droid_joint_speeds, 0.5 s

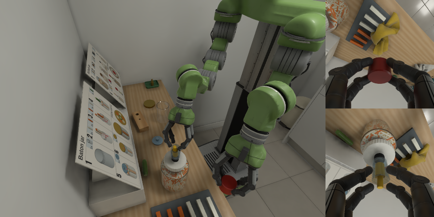R joints -39 44 22 61 139 125 46, 592 227 262, 31 31 -90, -65 76 4, 23, tips 18 -20 147, 18 19 147, -18 20 146, -18 -19 146. L joints 28 5 79 54 118 150 28, 541 446 317, 37 20 -91, -48 88 0, 23, tips 19 19 146, 18 -20 146, -18 -21 146, -18 21 146. Torso joints 758. Base. Camera 798 581 796, -30 -69 -66, -91 41 -1

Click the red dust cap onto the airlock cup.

[0.00, 0.00, 0.00, 0.00, 0.00, 0.00, 0.00, 0.82, 0.000, 0.000, 0.000, 0.000, 0.000, 0.000, 0.000, 0.000, 0.000, 0.000, 0.000, 0.000, 0.00, 0.00, 0.00, 0.00, 0.00, 0.00, 0.00, 0.94, 0.000, 0.000, 0.000, 0.000, 0.000, 0.000, 0.000, 0.000, 0.000, 0.000, 0.000, 0.000, 0.000, 0.000, 0.000, 0.000]
